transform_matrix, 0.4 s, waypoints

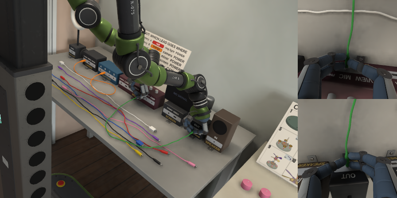R 473 -391 33, 4 7 -100, -5 100 7, 4, tips 0 -11 129, 12 11 131, -12 10 130. L 473 -43 34, 2 -11 -99, 3 99 -11, 3, tips 0 9 127, 12 -11 132, -12 -11 132. Base. Camera -473 -803 742, 70 51 -50, 66 -73 18
right matrix: -0.998 -0.051 0.039 0.473 -0.048 0.996 0.068 -0.391 -0.042 0.066 -0.997 0.033; gripper: 0.004; thumb: 0.000 -0.011 0.129; index: 0.012 0.011 0.131; middle: -0.012 0.010 0.130
left matrix: -0.999 0.029 0.019 0.473 0.026 0.994 -0.108 -0.043 -0.022 -0.107 -0.994 0.034; gripper: 0.003; thumb: 0.000 0.009 0.127; index: 0.012 -0.011 0.132; middle: -0.012 -0.011 0.132
base: 0.000 0.000 0.000

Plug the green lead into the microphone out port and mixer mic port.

right matrix: -0.998 -0.030 0.049 0.470 -0.026 0.997 0.076 -0.391 -0.051 0.075 -0.996 0.026; gripper: 0.009; thumb: 0.000 -0.012 0.129; middle: -0.012 0.012 0.131
left matrix: -1.000 0.026 -0.001 0.470 0.026 0.994 -0.104 -0.045 -0.002 -0.104 -0.995 0.027; gripper: 0.010; thumb: 0.000 0.012 0.129; index: 0.012 -0.012 0.131; middle: -0.012 -0.012 0.131
